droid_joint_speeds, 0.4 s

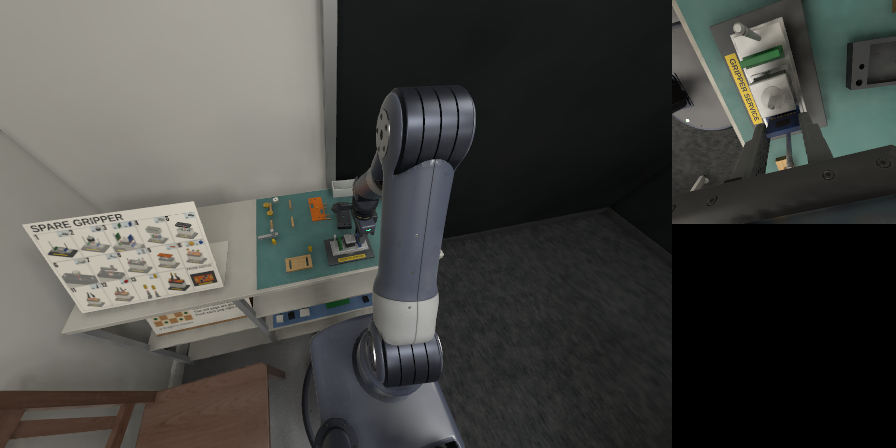R joints 8 35 104 1 41 -98, 437 -40 88, 0 0 -100, 100 -1 0, 35. Torso joints 514. Base. Head -13 52. Camera 14 151 732, 60 -15 -79, -23 -97 1

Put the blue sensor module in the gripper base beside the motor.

[0.00, 0.05, 0.01, 0.00, -0.06, 0.00, 1.00, 0.000, 0.000, 0.000, 0.000, 0.00, 0.00]
